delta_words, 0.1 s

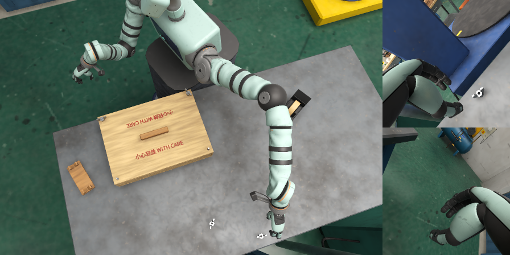R -476 1207 623, 0 100 1, -96 0 -30, 35, tips 13 16 104, 18 63 105, 3 63 105. L 295 1087 -10, 1 100 -5, -18 5 98, 35, tips 13 -15 104, 17 -63 105, 3 -63 105. Base. Camera 2091, 1 95 31, 100 -1 0

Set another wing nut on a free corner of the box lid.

R down 2 near 1 tipaway 0 open 1t500500500i500500500m500500500 L down 3 near 2 tipaway 0t500500500 B500500500
